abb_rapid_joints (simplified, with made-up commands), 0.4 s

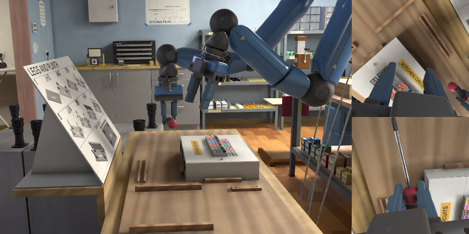R joints -18 36 64 0 -101 102, 616 -42 123, -1 0 -100, -99 -10 1, 24. L joints 0 15 117 0 -113 40, 545 214 231, 32 0 -95, 61 -76 21, 48. Torso joints 794. Base. Camera 656 1298 414, -5 -98 -20, -100 5 -1
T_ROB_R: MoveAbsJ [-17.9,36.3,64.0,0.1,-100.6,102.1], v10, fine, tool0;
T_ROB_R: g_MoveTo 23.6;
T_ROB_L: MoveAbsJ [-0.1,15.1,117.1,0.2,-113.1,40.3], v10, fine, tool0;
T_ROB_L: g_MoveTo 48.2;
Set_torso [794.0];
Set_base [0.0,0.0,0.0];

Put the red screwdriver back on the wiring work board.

T_ROB_R: MoveAbsJ [-17.9,36.2,64.1,0.1,-100.7,102.1], v10, fine, tool0;
T_ROB_R: g_MoveTo 0.0;
Set_base [4.2,1.2,0.0];
